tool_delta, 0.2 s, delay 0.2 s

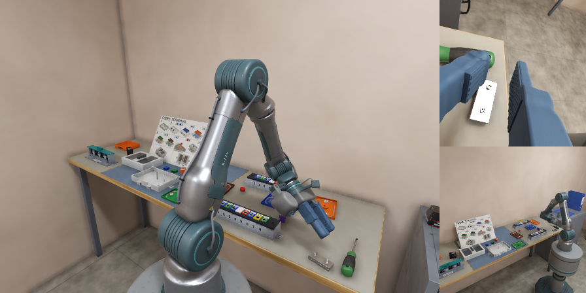R 312 481 608, 43 54 -72, -77 -20 -61, 26. Base. Camera 597, 0 32 95, 100 0 0

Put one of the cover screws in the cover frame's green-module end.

R472483546504512502500
